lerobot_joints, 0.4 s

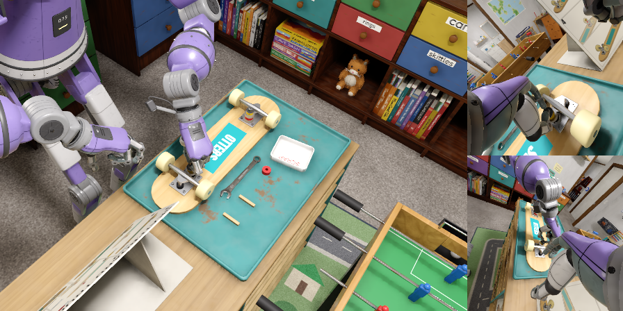R joints 99 71 -109 135 -126 35 -165, 332 -139 178, 0 0 -100, 50 87 0, 74, tips 15 2 124, 23 91 125, 6 91 125, -10 40 66. L joints 49 31 -63 109 14 -64 43, 426 25 66, -1 0 -100, -91 42 1, 2, tips 18 -34 106, 19 -57 109, 6 -44 63, -10 -42 56. Torso joints 467. Base. Camera 827 -478 967, -30 53 -79, 80 59 9
{"right_j1.pos": 98.5, "right_j2.pos": 71.2, "right_j3.pos": -109.5, "right_j4.pos": 135.2, "right_j5.pos": -126.0, "right_j6.pos": 35.1, "right_j7.pos": -165.0, "right_grip.pos": 78, "right_thumb_x.pos": 15.2, "right_thumb_y.pos": 1.9, "right_thumb_z.pos": 124.3, "right_index_x.pos": 23.4, "right_index_y.pos": 91.4, "right_index_z.pos": 125.3, "right_middle_x.pos": 5.8, "right_middle_y.pos": 91.4, "right_middle_z.pos": 125.1, "right_ring_x.pos": -10.3, "right_ring_y.pos": 39.8, "right_ring_z.pos": 65.8, "left_j1.pos": 48.7, "left_j2.pos": 31.3, "left_j3.pos": -63.4, "left_j4.pos": 108.6, "left_j5.pos": 14.2, "left_j6.pos": -64.1, "left_j7.pos": 43.2, "left_grip.pos": 2, "left_thumb_x.pos": 17.7, "left_thumb_y.pos": -34.1, "left_thumb_z.pos": 106.2, "left_index_x.pos": 18.9, "left_index_y.pos": -57.4, "left_index_z.pos": 108.6, "left_middle_x.pos": 6.5, "left_middle_y.pos": -44.2, "left_middle_z.pos": 63.3, "left_ring_x.pos": -9.8, "left_ring_y.pos": -42.2, "left_ring_z.pos": 56.1, "t1.pos": 467.2, "forward.pos": 0.0, "left.pos": 0.0, "turn_left.pos": 0.0}

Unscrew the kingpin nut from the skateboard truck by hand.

{"right_j1.pos": 98.5, "right_j2.pos": 71.1, "right_j3.pos": -109.5, "right_j4.pos": 135.2, "right_j5.pos": -126.0, "right_j6.pos": 35.1, "right_j7.pos": -165.0, "right_grip.pos": 78, "right_thumb_x.pos": 15.2, "right_thumb_y.pos": 1.8, "right_thumb_z.pos": 124.3, "right_index_x.pos": 23.2, "right_index_y.pos": 91.5, "right_index_z.pos": 125.3, "right_middle_x.pos": 6.0, "right_middle_y.pos": 91.2, "right_middle_z.pos": 125.3, "right_ring_x.pos": -10.3, "right_ring_y.pos": 39.9, "right_ring_z.pos": 65.7, "left_j1.pos": 39.4, "left_j2.pos": 10.6, "left_j3.pos": -55.3, "left_j4.pos": 101.7, "left_j5.pos": -16.4, "left_j6.pos": -98.6, "left_j7.pos": 80.2, "left_grip.pos": 0, "left_thumb_x.pos": 18.0, "left_thumb_y.pos": -41.9, "left_thumb_z.pos": 102.2, "left_index_x.pos": 19.9, "left_index_y.pos": -48.4, "left_index_z.pos": 104.4, "left_middle_x.pos": 6.5, "left_middle_y.pos": -44.3, "left_middle_z.pos": 63.3, "left_ring_x.pos": -9.8, "left_ring_y.pos": -41.4, "left_ring_z.pos": 56.7, "t1.pos": 467.3, "forward.pos": -0.2, "left.pos": -0.2, "turn_left.pos": 0.0}
